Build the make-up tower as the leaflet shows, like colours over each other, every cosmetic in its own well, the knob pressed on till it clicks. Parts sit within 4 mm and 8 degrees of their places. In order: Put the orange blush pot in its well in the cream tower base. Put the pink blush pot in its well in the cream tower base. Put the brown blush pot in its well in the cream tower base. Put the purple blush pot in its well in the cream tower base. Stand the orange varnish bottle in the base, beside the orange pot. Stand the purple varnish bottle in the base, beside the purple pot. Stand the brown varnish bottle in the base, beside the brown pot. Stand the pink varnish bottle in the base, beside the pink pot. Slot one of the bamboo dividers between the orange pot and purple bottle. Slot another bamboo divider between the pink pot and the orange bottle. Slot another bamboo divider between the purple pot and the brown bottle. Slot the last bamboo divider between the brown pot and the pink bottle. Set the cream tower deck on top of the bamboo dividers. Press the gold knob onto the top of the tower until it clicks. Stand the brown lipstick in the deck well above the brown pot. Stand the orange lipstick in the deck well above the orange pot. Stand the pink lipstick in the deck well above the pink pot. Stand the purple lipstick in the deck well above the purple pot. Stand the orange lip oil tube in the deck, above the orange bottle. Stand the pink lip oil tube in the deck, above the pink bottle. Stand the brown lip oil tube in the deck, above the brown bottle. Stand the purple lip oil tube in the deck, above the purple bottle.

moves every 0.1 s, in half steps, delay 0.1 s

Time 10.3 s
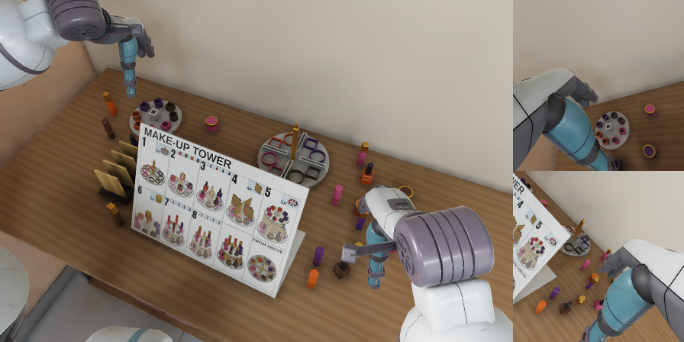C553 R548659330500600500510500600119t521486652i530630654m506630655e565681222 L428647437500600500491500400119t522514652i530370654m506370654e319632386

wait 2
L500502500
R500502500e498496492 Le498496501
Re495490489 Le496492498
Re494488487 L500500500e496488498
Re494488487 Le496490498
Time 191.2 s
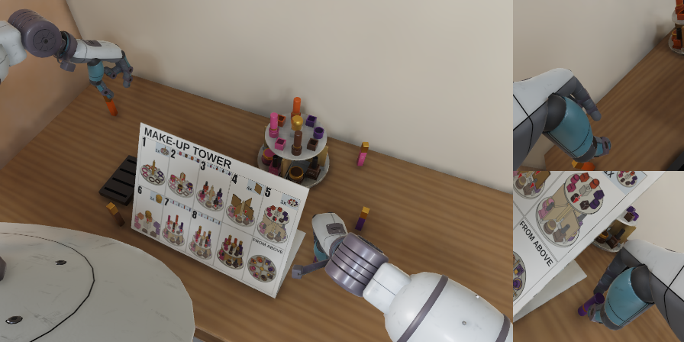C553 R533712350500600505500495600006t522538653i524573655m509554591e615651238 L400679460501600502438503421018t522469653i523415655m509445593e313609350

R501486512500498500500t502518495i503483494m500500496 L447538558504462499500e511500514
R502470526500494500500m500500496 L449538558504462499500
R503456551500488500500m500500496 L449538560504462499500
R505446573500482500500m500500496e501474555 L449544560504464499500
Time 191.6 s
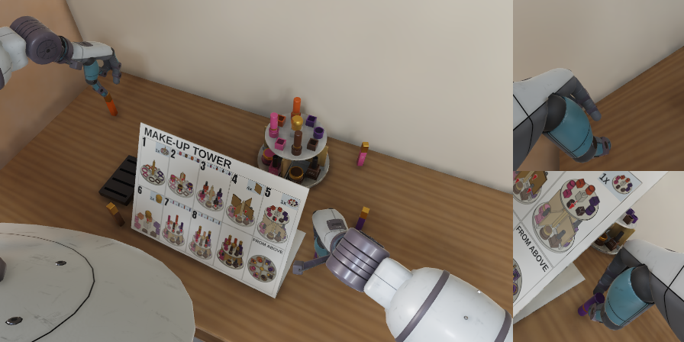C553 R534707355500600505495495600004t521539653i524573655m509554585e615650242 L388688473502600504464504407018t522469653i523415655m509445593e316610353

R507442589500480502500e500470566 L451544557504464499500
R508442594500478500500m500500496 L456546552502468500500
R506446595500476500500 L467540538502476500500
R508446594500476500500m500501497 L481532525502484502500
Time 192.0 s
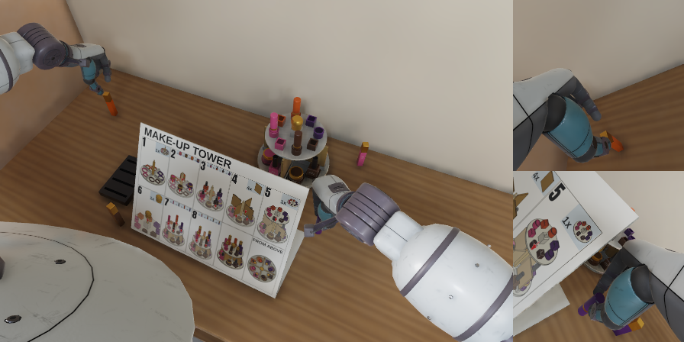C553 R535695374500600504480496598004t521539653i524573655m509554581e614644256 L379697483502600505485505401018t522469653i523415655m509445593e320612358

R508446594500478502500 L492518510
R508446594500478502500e483474575 L498506502
R508446596502476500500e481472576 L498498500502500500500
R508446596502476500500e476474579
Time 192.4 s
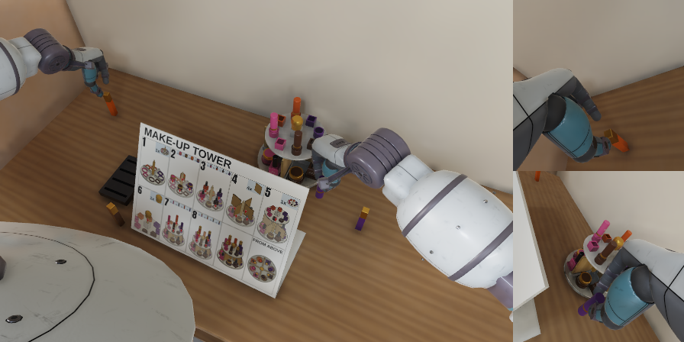C553 R536686391498600503466496594005t521539653i524573655m509555580e611639272 L378699484501600506488506401018t522469653i523415655m509445593e321612359

R506448597500478500500e472478578
R506448597500478500500e466480581
R509452598502476500500e460480582
R509460598502476500500e454484583
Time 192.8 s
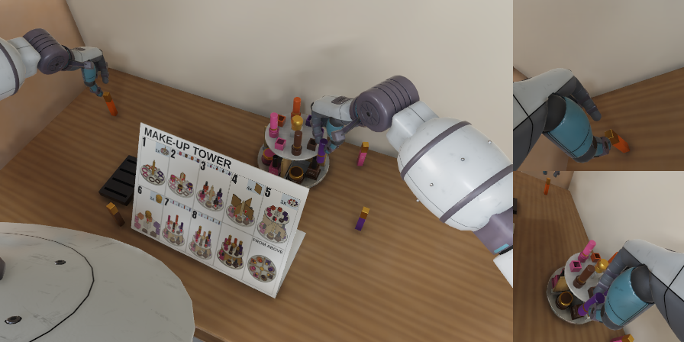C553 R537675410498600503451496587005t521539653i524573655m509555580e604635289 L378699484502600506488506401018t522469653i523415655m509445593e321613359

R508476596502478500500e450490582
R504498587502480500500e448500574
R504518556502486500500e463508547 L500502500
R502524526
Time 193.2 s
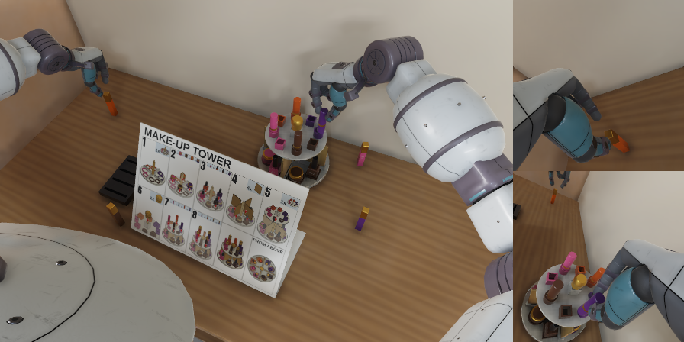C553 R538672430497600503437496578005t521539653i524573655m509555580e594634303 L378699485502600506488506401018t522469653i523415655m509445593e321613358

R503522503
R502510498t504517495m500501499
hold
hold
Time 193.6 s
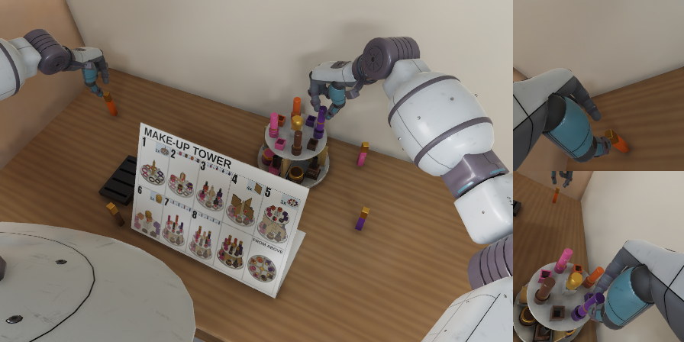C553 R539674430497600504437495577005t521539653i524573655m509556579e593636303 L378699484502600506488507401018t522469653i523415655m509445593e321612359

hold
hold
hold
L502498500
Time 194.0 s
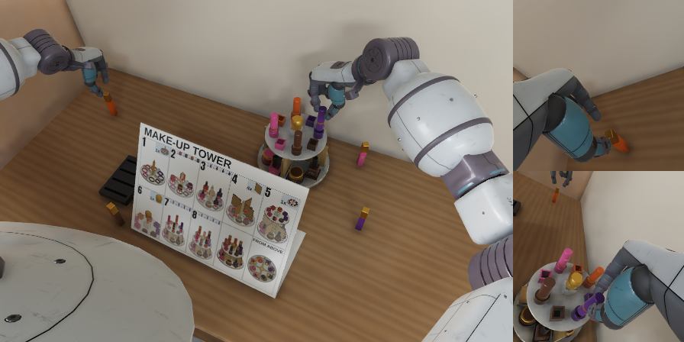C553 R539675431497600504437495577005t522539653i524573655m509556579e593636303 L378699484502600506488506401018t522469653i523415655m509445593e321612359

L502500500
hold
hold
hold
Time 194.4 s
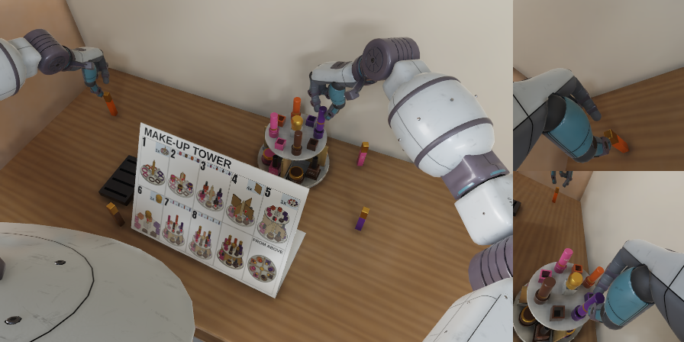C553 R539675431497600504437495577005t522539653i524573655m509556579e593636303 L378699484502600506488506401018t522469653i523415655m509445593e321613359

R498500502498500498500
R497502505
R497506505
R498512502
R500514500
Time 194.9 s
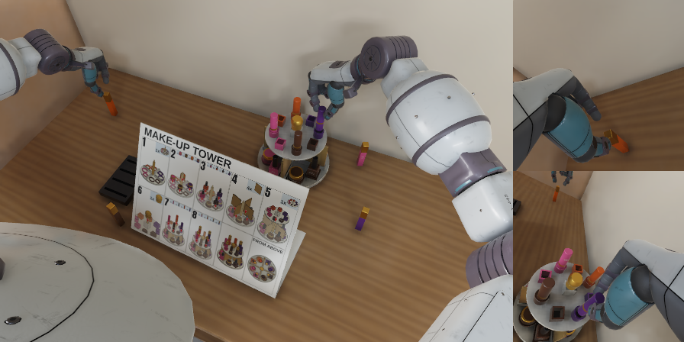C553 R538676431498600503437497577005t522539653i524573655m509556579e592636304 L378699484502600506488506401018t522469653i523415655m509445593e321613359

R500514500
R502518500
R500522500
R500522500
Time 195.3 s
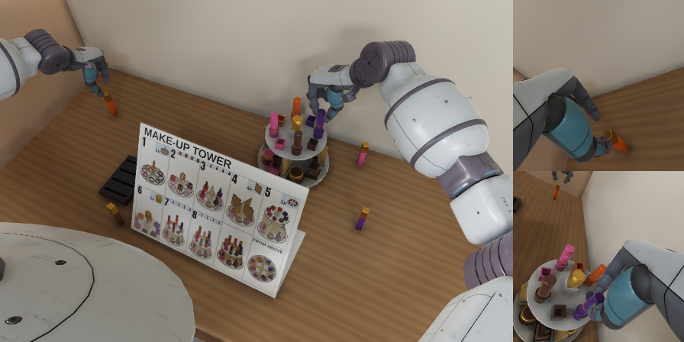C553 R539680431498600503437497577005t522539653i524573655m509556579e592638304 L378699484502600506488506401018t522469653i523415655m509445593e321613359

R500516500
R500510500
R500504500
hold
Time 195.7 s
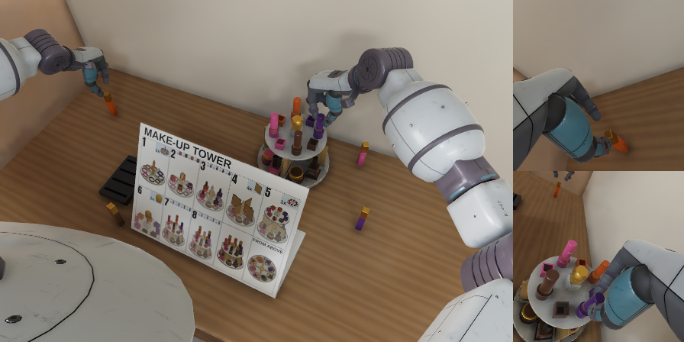C553 R538682431498600503437497577005t522539653i524573655m509556579e592639304 L378699484502600506488506401018t522469653i523415655m509445593e321612359

L500500500
Rt503513497i502487496 L500502500
R500500500t501504499i501496499 L501510496500498500500
Rt500499500i500501500 L503520493500496500500t500498500i500502500
L503532493t499495500i500505500
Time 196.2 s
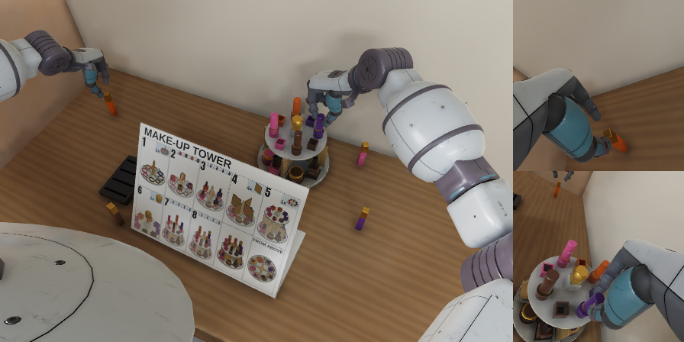C553 R538682431498600503437497577007t521538653i525574655m509556579e592639304 L378701484502600506490506401018t522469653i523415655m509445593e321613359

Rt500499500 L501536496
Rt500499500i500501500 L502534498t500496500i501505500
Rt500497500i499503500 L502524500t500496500i501505500e508498509
Rt500493500i498509500m500498503 L500514500t500496500i500505500e505496505
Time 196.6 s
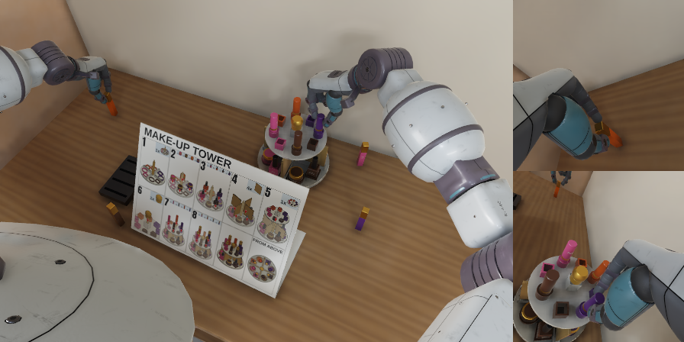C553 R538682431498600503437497578010t521536653i524576655m509556579e592639304 L379707483502600506490506401010t521463653i524421655m509445593e322614360

R502496500t500493500i498509500m500499504 Lt500496500i500505500
R502478500500502500500t500497500m500499509 Lt500496500i500505500
R506460499500504500500t500502500i500501500m500501506 Lt500496500i501505500
R520458498500516500500t500501500i500501500m500500504e516470490 Lt500499500i500502500
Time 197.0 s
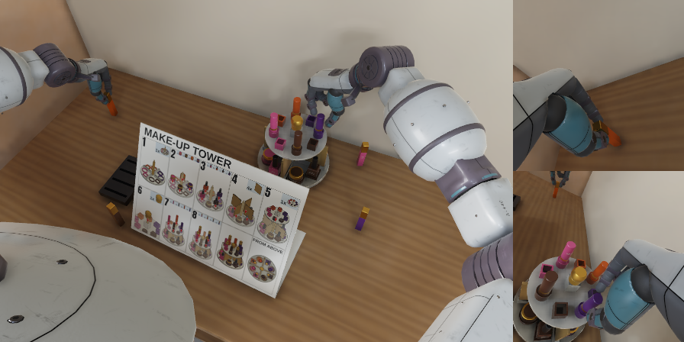C553 R539678431498600503438497578018t521531653i523584655m509555586e592637304 L379708483502600506490507401004t521460654i524426655m509445593e322614360

R538472496500528500500m500500503 Lt500495498i501506498m500500499
R552500493500536500500m500500503 Lt501489497i502511496m500501496
R554526493502538500500 L504498499t501486495i502513495
R554540493502538500500m500500503 L518486496500504500500m500500496
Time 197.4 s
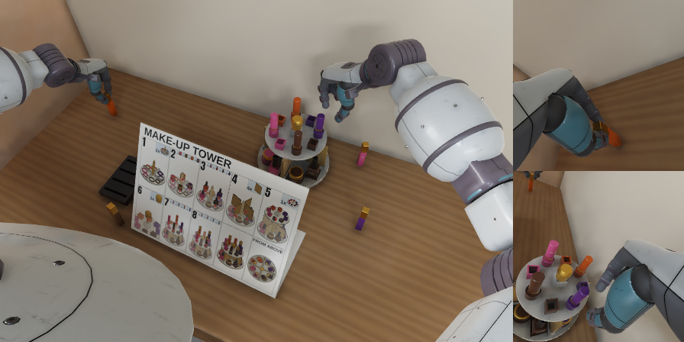C553 R549678430499600503460496592018t521531653i523585655m509555590e597635298 L379708483502600506490506401001t521459653i524428655m509446589e322614360

R554542493502540500500 L535474491500512500500t501486496i502513496m500500496
R554540493502540500500 L561464481500524500500m500500496
R556540492502540500500m499500502e516510470 L582462474498532502500m500500496
R554540493502538502500e513510475 L600462471498538502500
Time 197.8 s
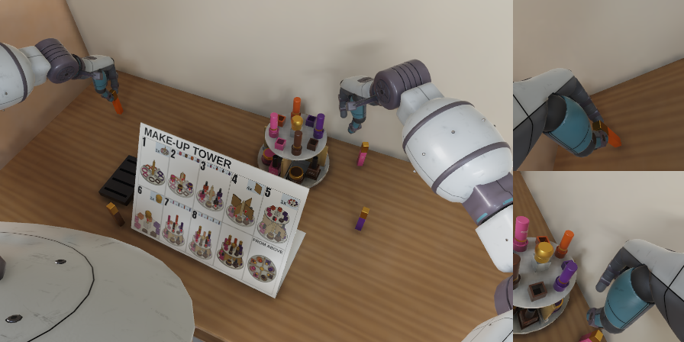C553 R559685429499600505484495599018t521531653i523585655m509554592e601637292 L390702480502600506476506403001t521458653i524428655m509446585e322613360

R556542492502538502500 L606466469498540500500t502486496m500500496
R552546493502538500500 L606470469498540500500e523490522
R546544494502536500500 L606472469498540498500m500500497e528486525
R534542497502526500500 L606470469498540498500m500499498
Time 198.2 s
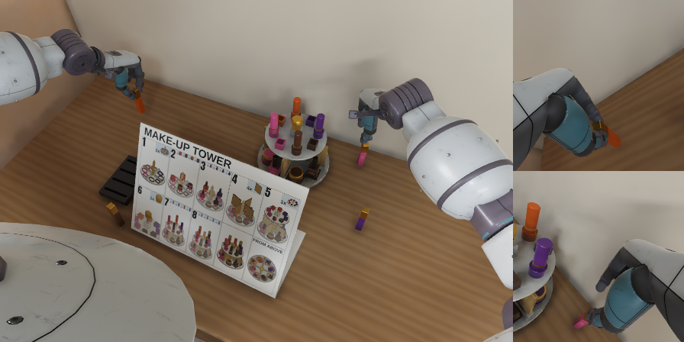C553 R571695428499600506513494599018t521531653i523585655m508554593e602641288 L414694473503600505447505415001t521458653i524428655m509446580e327610364

R522536497502514498500 L604472468498540498500
R508524498500506498500 L606472467498542500500
R502510500 L606472469498542500500e542496532
L608470469498540498500e546494533
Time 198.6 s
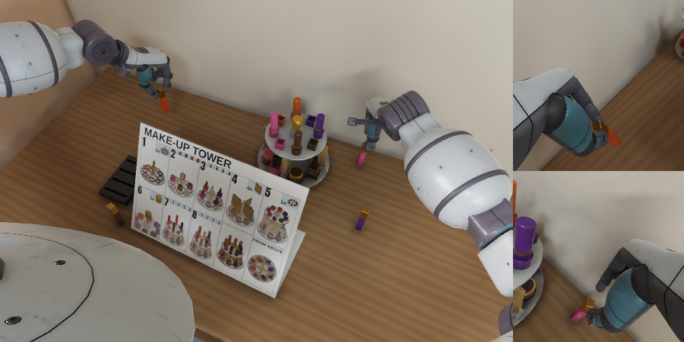C553 R573699427500600506517494598018t521531653i523585655m508554593e602644287 L433689467503600503427505432002t521458653i524428655m509445580e334609370

L606470469498540498500e548496533
L606470469498540498500e555500535
L606472469498540498500e559502537
L606470469498540498500e560504534
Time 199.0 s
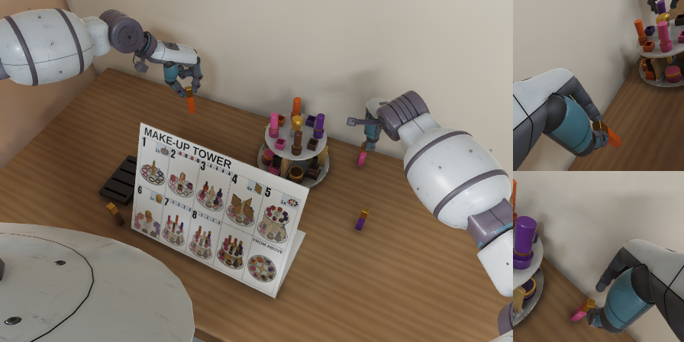C553 R573699427500600506517494598018t521531653i523585655m508554593e602644287 L457682460504600501410504458002t521458653i524428655m509445580e345609377

L606470467500540498500e567504537
L606472467500540498500e571508536
L606472469500540498500e577506535
L606470469500540498500e585506535
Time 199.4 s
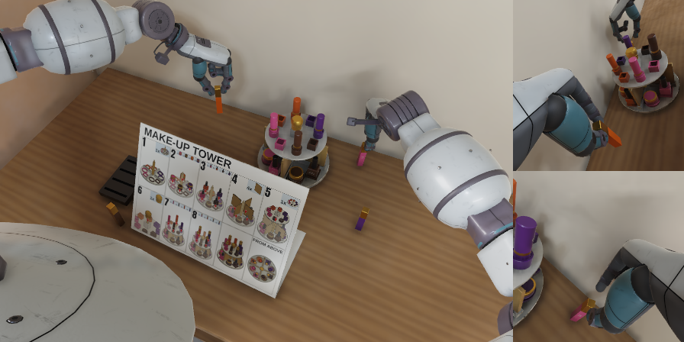C553 R573699427500600506517494598018t521531653i523585655m508554593e602644287 L479677453505600500401505485002t521458653i524428655m509445580e359610384

L606468469500540498500e589504532
L606474467500540498500e595508531
L604478470500540498500e600508528
L602476470500538498500e601506523
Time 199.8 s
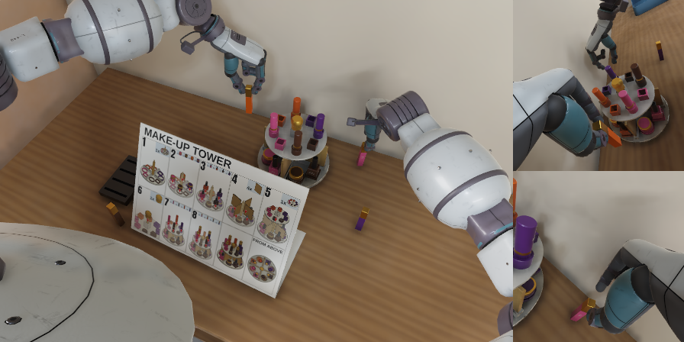C553 R573699427500600506517494598018t521531653i523585655m508554593e602644287 L497672447506600499401506510002t521458653i524428655m509445580e378611390

L594482472500536498500e598508518
L571496479500526498500e576510512
L545506488500516500500
L519508494500508500500
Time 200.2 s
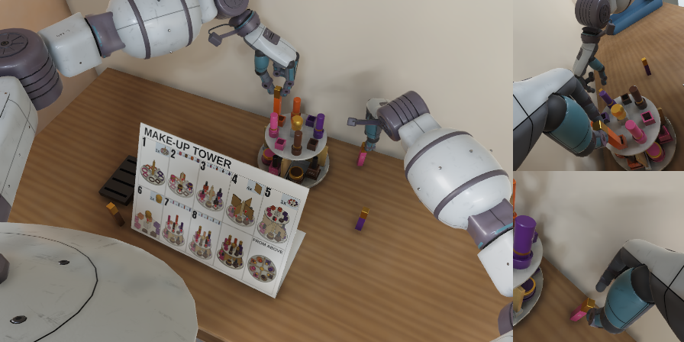C553 R573699427500600506517494598018t521531653i523585655m508554593e602644287 L513671443506600497405507530002t521458653i524427655m509445580e394612393

hold
hold
Lt503487496m500499499
hold
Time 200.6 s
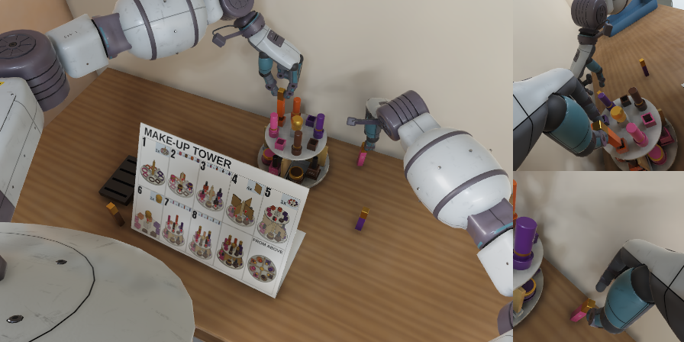C553 R572699427500600506517494598018t521531653i523585655m508554593e602644287 L513671442507600497405507531002t521458653i524428655m509445579e395613393

hold
hold
R502500500
hold
hold
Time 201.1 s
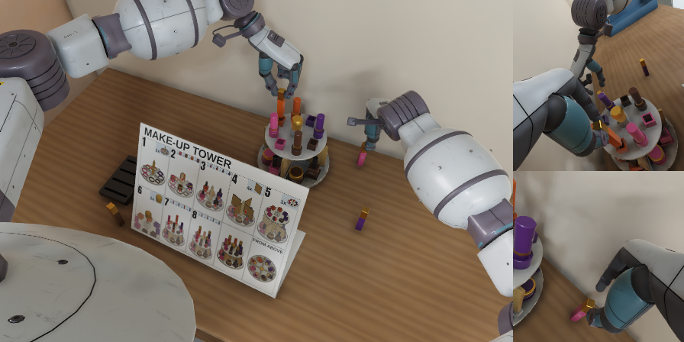C553 R573699427500600506517494598018t521531653i523585655m508554593e602644287 L513671443507600497405507531002t522458653i524428655m509444579e395613393

hold
L500504502
L500506502500502498500
L500512500
L500514500
L500514500
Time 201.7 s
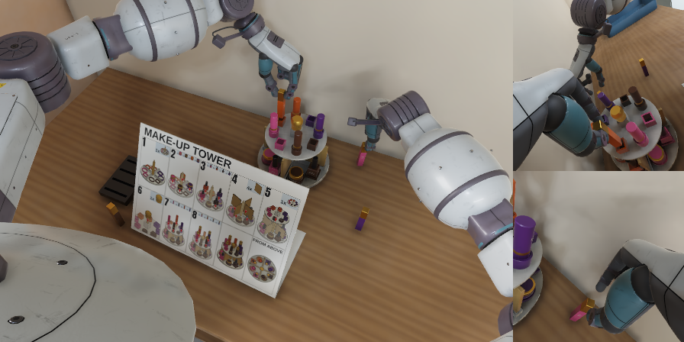C553 R573699427500600506517494598018t521531653i523585655m508554593e602644287 L513673443507600497405508531002t522458653i524428655m509444579e395615393

L500514500
L500518500
L500524500
L500522500
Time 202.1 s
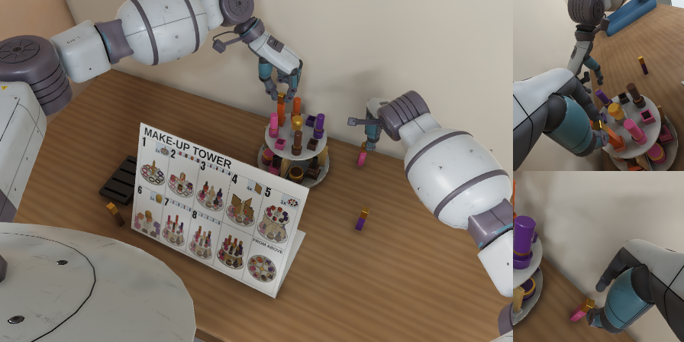C553 R573699427500600506517494598018t521531653i523585655m508554593e602644287 L513676443507600497405508531002t522458653i524428655m509444579e395617393

L500518500
hold
hold
hold
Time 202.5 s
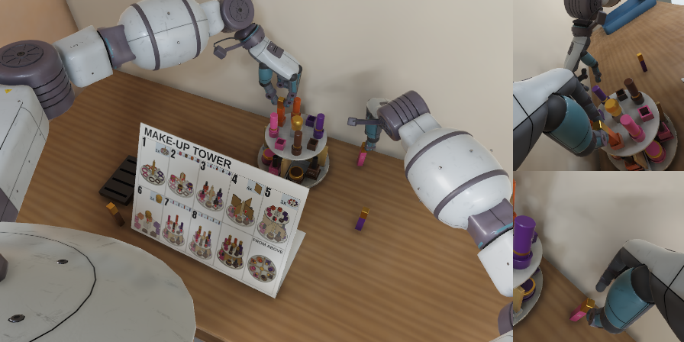C553 R573699427500600506517494598018t521531653i523585655m508554593e602644287 L513679443507600497405508531002t522458653i524427655m509444579e395618393

hold
R498518500t500501500i500497500 Lt501490498i501510497
R498534502t500505500i500493500 L500500500t500497499i500504499
R498544500i501493500e494514501 L500500500t500501500i500499500
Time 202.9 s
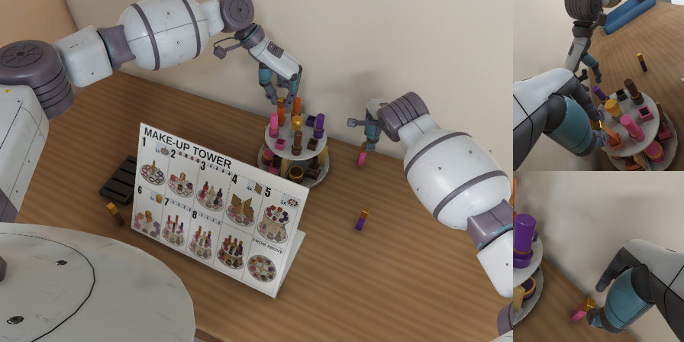C553 R573703427500600506517494598014t521534653i523581655m508554593e601645287 L513679443507600497405508531003t522459653i524427655m509444579e395618393

R500534502t500504500i501493500
R500520500t500504500i501493500 Li500499500
Ri501494500 Lt500501500i500499500
Rt500504500i501493500 Lt500503500i499497500
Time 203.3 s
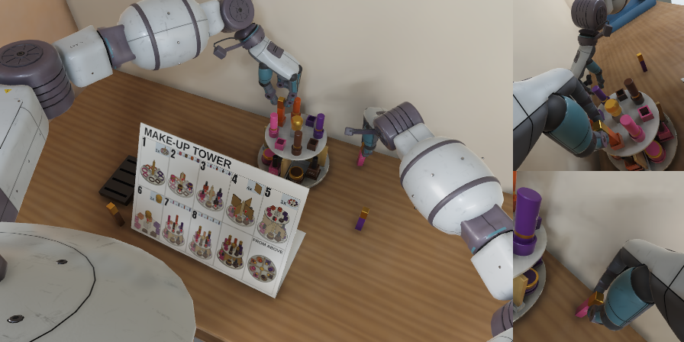C553 R573707427500600506517494598006t521538653i524573655m508554593e601647287 L513679443507600497405508531006t522460653i524425655m509444579e395618393

R498500500t500504500i501493500 L500496498t500508500i499492499m500502503
Rt500502500i500496499 L495480497m500501504
Rt501507498i501492497m501500497 L486460493t500500501i500499500m500501509e479474498
Rt501513496i502488495m501499496 L461446480500502500500t500501500i500499500m500499506e452464496
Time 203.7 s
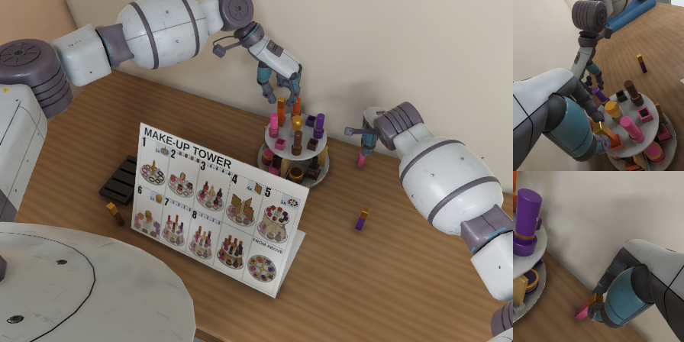C553 R573707428500600506517494598004t521538654i524571656m508555593e601647287 L512675442507600497405508531014t522467653i523418655m509445583e393616393

R500498500t501514496i502486495 L437440464500504500500t500503500i500496500m500500504
R500480498t501515496i502485495m500500496 L414450453500504500500m499500503
R498458498m500500496 L405458447500504500500m499500503e395480477
R493430497m500500496 L400470444498506500500t500501500e396482471
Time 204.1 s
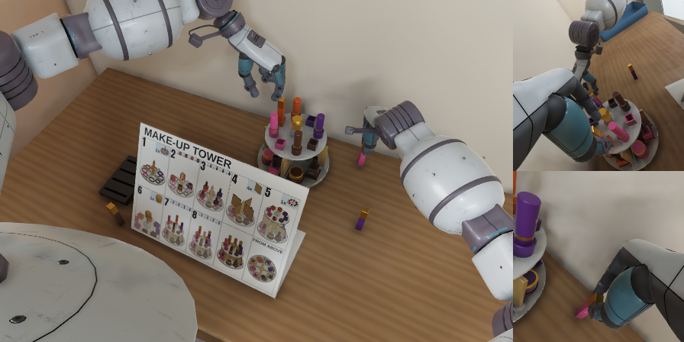C553 R572702427500600506517494598002t521540653i524570655m509554586e602645287 L495664432507600498406508534019t521469653i523414655m508445589e375610389

R491412496500502500500m500500496 L400474444498506500500m500500503e401488468
R483398489500504500500 L400478444496506501500e400494462
R473402481500506500500m500500496 L398484442497506503500m500500502e401496458
R458404474500508500500 L398482444m500500502e404496453
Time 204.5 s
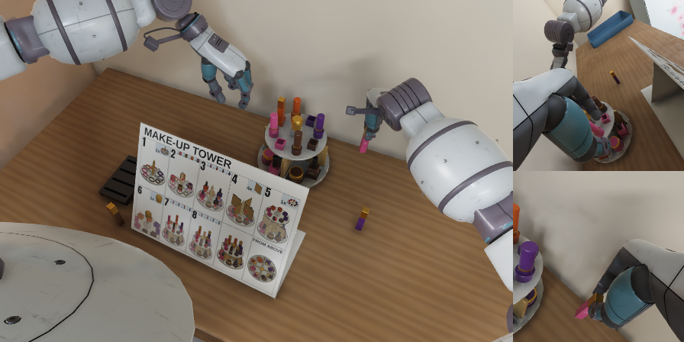C553 R569685425501600507520493598002t521540653i524570655m509554583e604638287 L477660422507600498408507537019t521470653i523414655m508445592e354608382

R444410467498510500500m500500497 L400478444498506500500m500500501e407496448
R430428458498514500500 L400480444498506500500e413498447
R421444454498516500500m500501498 L398484442498506500500e412498441
R412452460498518498500 L398482444498506502500
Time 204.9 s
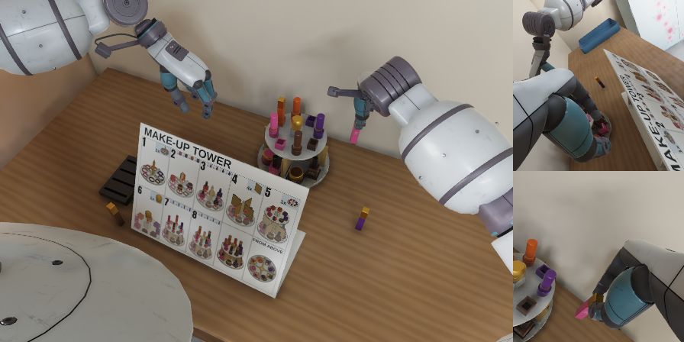C553 R556669417501600507529493596002t521540653i524570655m509554580e605632287 L457656410507600498409507541019t521470653i523414655m508445593e335607370

R406448471498518498500 L400478444
R401450488498518498500e468474560 L400480444496506501500
R400454501498518500500e456472573 L398482444496506501500
R399454517498518500500e444472583 L399484446498506500500
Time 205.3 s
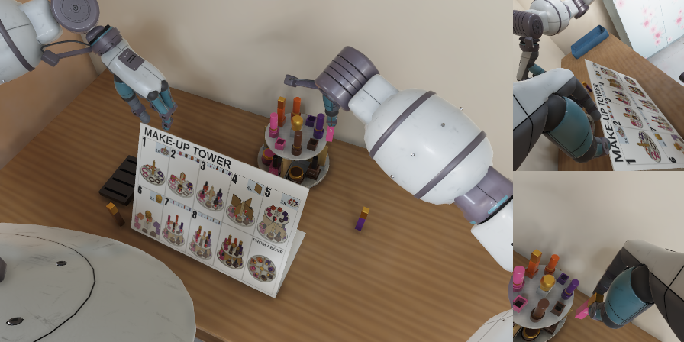C553 R537659413502600507541493591003t521540653i524570655m509555579e599628297 L436652399506600497410507544019t521470653i523414655m508445593e318608356

R401462527498516498500e433478590 L399486446498506502500
R405488533498516498500e429490587 L400502444
R409520532498516498500e428506577 L402520445498504500500
R436554524500512500500e447524550 L414548451498504500500
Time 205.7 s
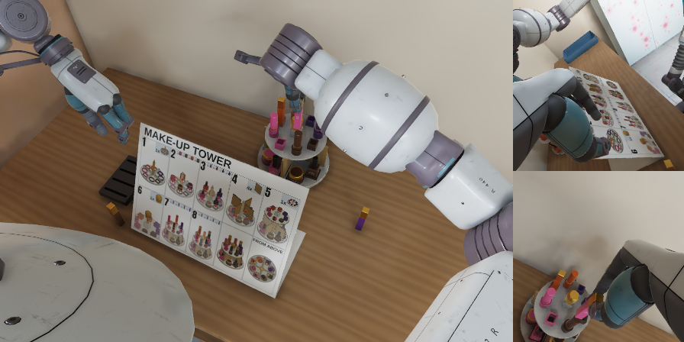C553 R516658420503600505552494585003t521540653i524570655m509555579e586626314 L414653386506600497412507547019t521470653i523414655m508445593e304610338

R462574514500506500500e468536523 L428572460498506500500
R489574504e488536502 L451594472497504503500
R498548502 L474604483
R502526500 L488614492
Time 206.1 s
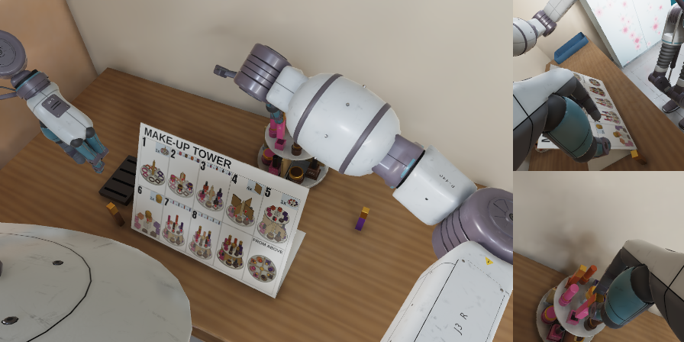C553 R513669421503600505553494584003t521540653i524570655m509555579e582632317 L405669381505600496413507548019t521470653i523414655m508445593e298612327

L493616497
L496610501
L500602500
L500580500
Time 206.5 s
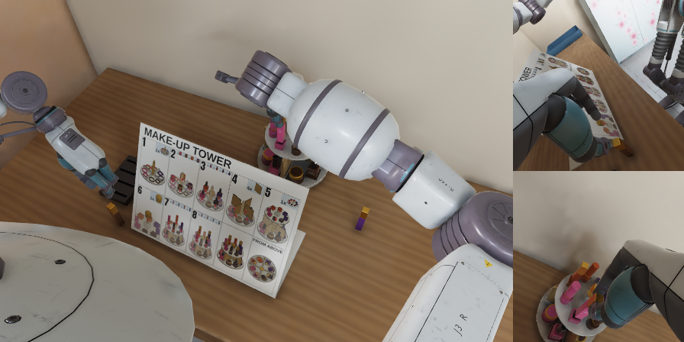C553 R513670421503600505553494584003t521540653i524570655m509555579e582633316 L404694381505600495413507549019t521470653i523414655m508445593e299613330

L500554500
L500524500
L500508498
hold
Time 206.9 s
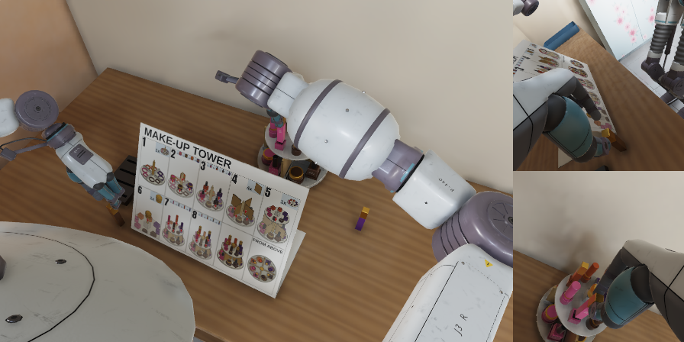C553 R513670421503600505553494584003t521540653i524570655m509555579e582633316 L404699381505600496413507549019t521470653i523414655m508445593e300614331

hold
R500502502500504500500t503515496m500501499
R501502504502506500500
R500506502
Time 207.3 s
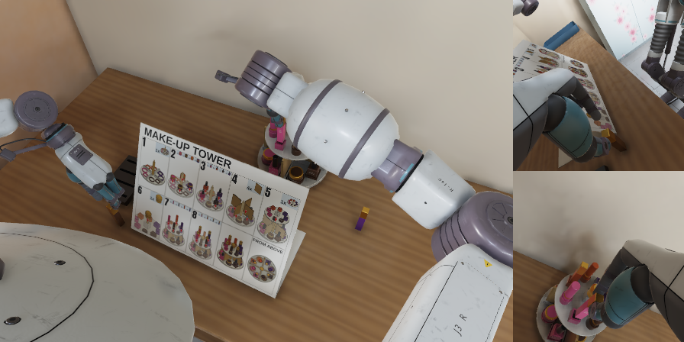C553 R513671421503600506555493583003t522540653i524570655m509556578e581634317 L404699381505600496413506549019t521470653i523414655m508445593e300614331

R500510500
R500514500
R500514500
R500518500
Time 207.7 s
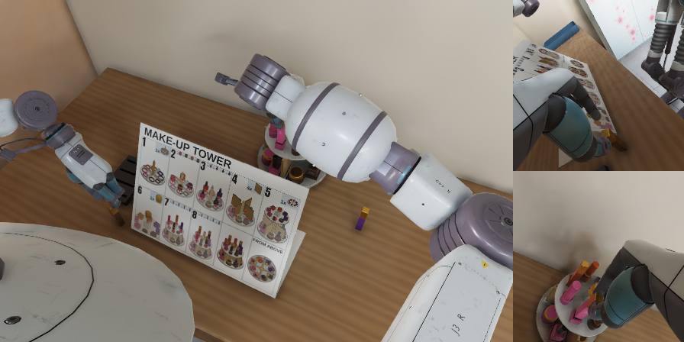C553 R513673421503600506555493583003t522540653i524570655m509556578e581635316 L404699381505600496413506549019t521470653i523414655m508445593e300614331

R500522500
R500522500
R500518500
R500510500
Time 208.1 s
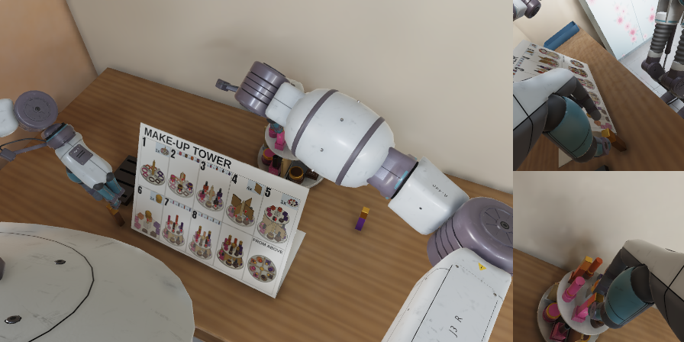C553 R513677421503600506555493583003t522540653i524570655m509556578e581637316 L404699381505600496413506549019t521470653i523414655m508445593e300614331

hold
hold
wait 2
Rt501507498i501492498 L500518502t500496500i500503500
R500498500t500499500i500499500 L500534502t500495500i500504500
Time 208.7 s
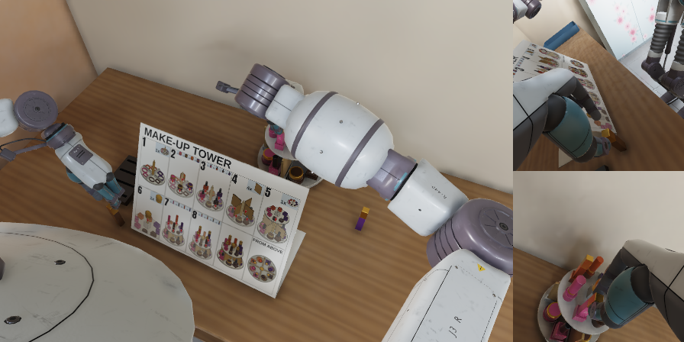C553 R513677421503600506555493583004t522539653i524571656m509556578e581638316 L404701381505600496413507549017t521468653i523415655m508445593e300614331

Ri500501500 L498542502t500495500i500504500
L498538500t500496500i500504500
Rt501500500i500501500 L500524500t500496500i500504500
Rt500499500 Lt500496500i500504500
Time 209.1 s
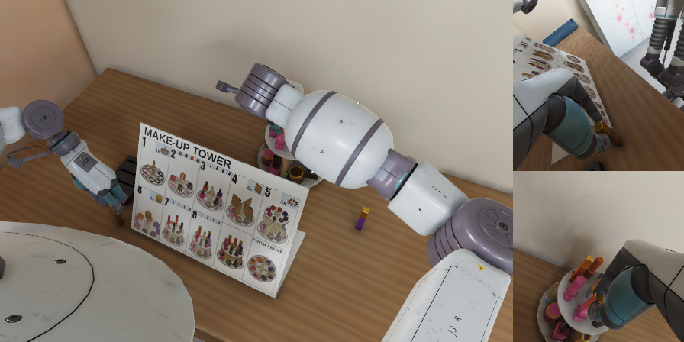C553 R513677421503600506555493583006t522538653i524573656m509556578e581638316 L404708381505600496413507549009t522462653i523420655m508445593e301616333

Rt500495500i499505499m500500501 Lt500496500i501504500
R500496500t500491499i499512498m500500502 Lt500496500i501504500
R501480496500498500500t500493500i499510499m500498509e508484498 Lt500496500i501504500
R506464489500492500500t500501500i500502500m500499506 Lt500496500i500504500
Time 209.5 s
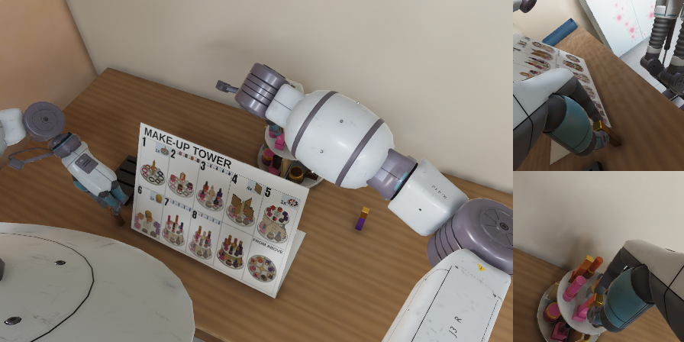C553 R513676421503600506555493583018t521531653i523582654m509555581e581637316 L404708381505600496413507549003t522459653i524424655m508445593e301616333

R514462470498480500500t500501500i500501500m500498509 Lt500499499i500501499
R521474453498470500500t500498500i499503500m500500506 L500496498t500494498i500506498m500500498
R527490443498464502500m499500506 L502480498t501488496i502511496m500501496
R526504441498462502500t500498500 L502456500t501487496i502513496
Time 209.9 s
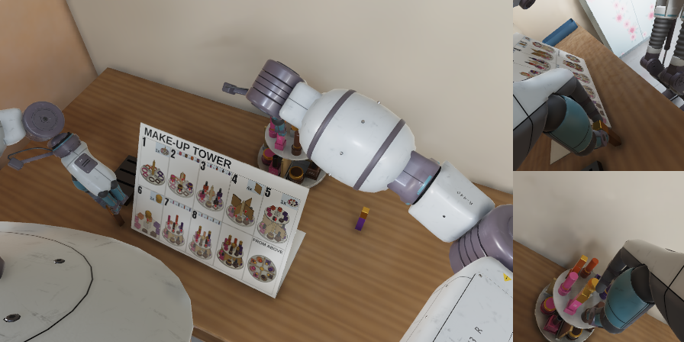C553 R517670413502600506539493592019t521530653i523585655m509554591e591634307 L404706381505600496413507549001t522457653i524425654m508446591e301615333

R526518439498460500500t500501500i500501500m500500502e561502422 L500428500m500500496
R526522439498460500500e559500420 L498404502m500500496
R529524443498460502500e554502417 L498390502m500500496
R531526444498460502500 L502386500m500500496
